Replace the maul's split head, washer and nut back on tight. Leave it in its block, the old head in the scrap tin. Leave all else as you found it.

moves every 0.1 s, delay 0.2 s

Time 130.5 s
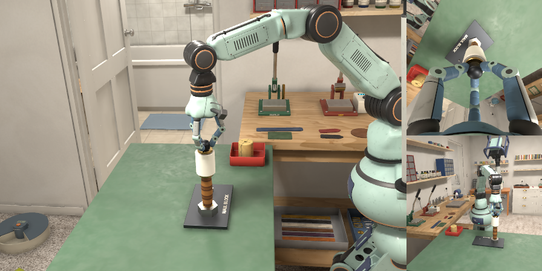C524 R490631534500600500400500499022t500481646i518510646m485510646e572555561

R500499500500554501500
R500499500500555500500
R501499500500556500500
R500499500500547501500t500522488i469486480m525482481
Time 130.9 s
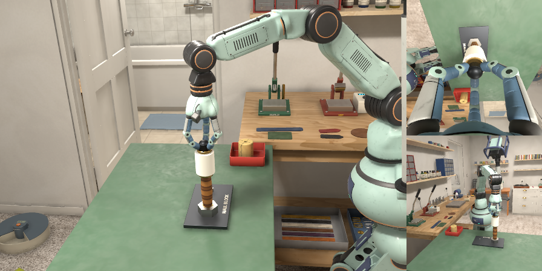C524 R490631534500600500430500571022t500481646i518510646m485510646e572555561

R500499500500532501500i468487480m524481482
R500499500500523500500
R500499500500519500500i468487480
R500499500500518500500t500525486i466486477m527480478
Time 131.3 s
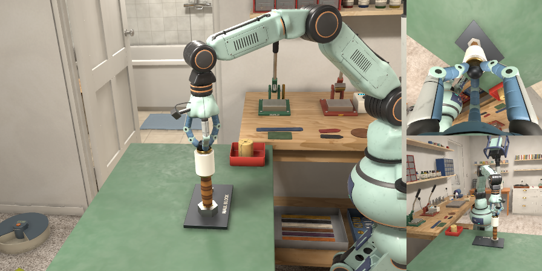C524 R490631534500600500490500599023t500481646i519510646m485510646e572555561

R500499500500518500500
R500499500500519500500m527479479
R500499500500519500500i465486477
R500499500500519500500
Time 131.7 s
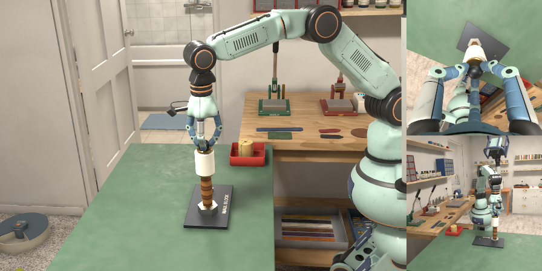C524 R490631534500600500518500598022t500481646i519510646m486510646e572555561

R500499500500519500500
R500499500500516500500
R500499500500511500500i464488477m525477478
R500499500500508500500
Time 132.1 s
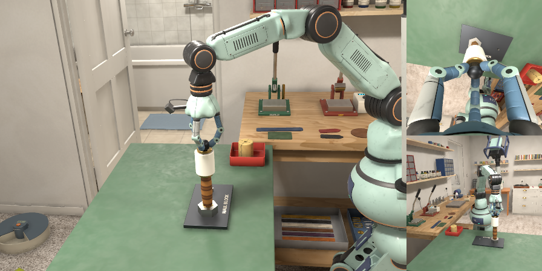C524 R490631534500600499544500590022t500481645i519509646m486511646e572555561

R500499500500507500500
R500499500500507500500i463490477m524475479
R500499500500507500500
R500499500500507500500
